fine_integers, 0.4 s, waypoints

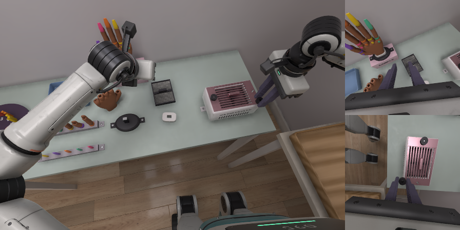R 479 -133 138, 1 0 -100, 100 4 1, 25. L 591 267 181, 55 -11 -83, -19 -98 0, 40. Camera 214 187 642, 42 -2 -91, -7 -100 -2
47938,-13322,13782,21682,22654,77,2475,59121,26708,18113,29348,-2828,8996,3955

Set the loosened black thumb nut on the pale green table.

44834,-12733,13166,28941,12205,-16,0,59118,26692,18121,29351,-2828,8999,3955
